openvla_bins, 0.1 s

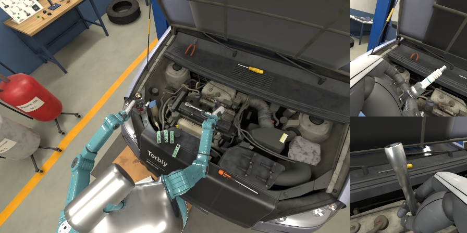R 309 -89 1232, -1 -52 85, 90 -37 -22, 0, tips 11 43 122, 22 48 124, 6 44 66. L -168 -55 998, 90 7 42, 13 90 -42, 2, tips 18 -34 106, 19 -57 108, 7 -45 63. Base. Camera 2006, -7 -48 -88

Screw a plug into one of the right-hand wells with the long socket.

134 124 125 130 125 132 27 129 127 128 128 129 128 128 127 130 128 128 128 128 128 128 0 128 128 128 128 128 128 128 128 128 128 128 128
